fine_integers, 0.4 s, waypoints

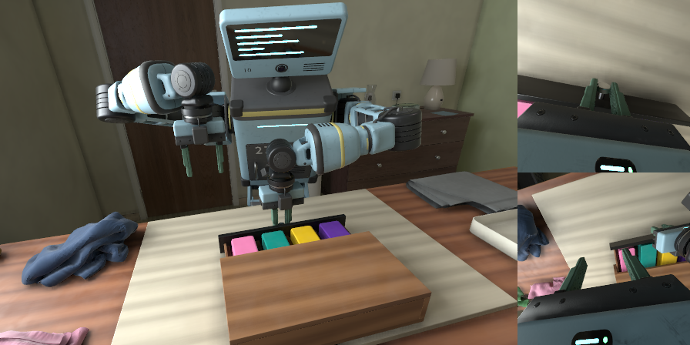R 455 -219 1038, -1 -1 -100, -21 98 -1, 65. L 441 -31 853, -1 0 -100, -19 98 0, 23. Base. Camera 1052 -84 1277, -92 -1 -39, 1 100 -5
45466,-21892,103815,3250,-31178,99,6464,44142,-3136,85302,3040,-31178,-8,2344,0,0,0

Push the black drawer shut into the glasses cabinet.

45507,-21835,103801,3250,-31172,101,6465,50862,-1613,85203,3191,-31242,-45,1756,-1,-21,-1
